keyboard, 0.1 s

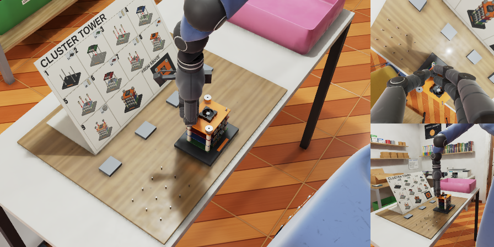R 11 948 780, -1 100 -2, -3 2 100, 5, tips 0 -15 177, 15 11 178, -15 14 179. Camera 1088, 0 78 62, 100 0 0

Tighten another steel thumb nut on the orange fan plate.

> a1 w1 e11 x1
